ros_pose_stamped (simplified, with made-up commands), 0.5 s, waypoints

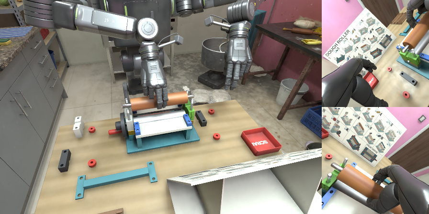R 489 -13 1049, 0 0 -100, 100 -1 0, 38, tips 15 20 124, 24 72 125, 6 72 125, -10 41 58, -21 40 53. L 474 242 1087, 0 0 -100, -93 36 0, 86, tips 15 4 124, 23 -97 126, 6 -97 125, -10 -40 66, -21 -39 59. Base. Camera 966 -115 1429, -75 17 -64, 23 97 -1
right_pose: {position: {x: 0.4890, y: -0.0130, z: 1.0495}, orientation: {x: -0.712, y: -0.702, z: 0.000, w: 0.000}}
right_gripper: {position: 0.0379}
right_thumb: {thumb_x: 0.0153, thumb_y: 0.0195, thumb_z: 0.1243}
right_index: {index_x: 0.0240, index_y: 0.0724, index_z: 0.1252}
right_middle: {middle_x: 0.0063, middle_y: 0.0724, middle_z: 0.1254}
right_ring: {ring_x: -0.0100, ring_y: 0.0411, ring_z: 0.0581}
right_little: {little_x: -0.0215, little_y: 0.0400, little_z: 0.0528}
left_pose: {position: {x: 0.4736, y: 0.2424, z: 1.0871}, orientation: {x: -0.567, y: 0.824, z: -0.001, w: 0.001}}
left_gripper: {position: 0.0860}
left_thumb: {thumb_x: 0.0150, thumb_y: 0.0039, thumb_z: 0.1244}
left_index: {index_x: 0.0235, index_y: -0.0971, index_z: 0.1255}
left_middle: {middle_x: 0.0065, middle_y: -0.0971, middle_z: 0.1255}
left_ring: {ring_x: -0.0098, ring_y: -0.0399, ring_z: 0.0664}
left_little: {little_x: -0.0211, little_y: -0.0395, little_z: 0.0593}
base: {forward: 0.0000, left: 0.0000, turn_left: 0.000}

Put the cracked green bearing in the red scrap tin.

right_pose: {position: {x: 0.5081, y: -0.0437, z: 1.1135}, orientation: {x: -0.710, y: -0.704, z: -0.002, w: 0.000}}
right_gripper: {position: 0.0230}
right_thumb: {thumb_x: 0.0173, thumb_y: 0.0447, thumb_z: 0.1174}
right_index: {index_x: 0.0228, index_y: 0.0600, index_z: 0.1225}
right_middle: {middle_x: 0.0054, middle_y: 0.0582, middle_z: 0.1204}
right_ring: {ring_x: -0.0100, ring_y: 0.0422, ring_z: 0.0558}
right_little: {little_x: -0.0210, little_y: 0.0399, little_z: 0.0528}
left_pose: {position: {x: 0.4795, y: 0.1877, z: 1.0927}, orientation: {x: -0.615, y: 0.789, z: -0.001, w: -0.001}}
left_gripper: {position: 0.0857}
left_thumb: {thumb_x: 0.0150, thumb_y: 0.0041, thumb_z: 0.1244}
left_index: {index_x: 0.0236, index_y: -0.0974, index_z: 0.1255}
left_middle: {middle_x: 0.0065, middle_y: -0.0973, middle_z: 0.1255}
left_ring: {ring_x: -0.0098, ring_y: -0.0399, ring_z: 0.0658}
left_little: {little_x: -0.0208, little_y: -0.0395, little_z: 0.0594}
base: {forward: -0.0001, left: 0.0000, turn_left: 0.000}
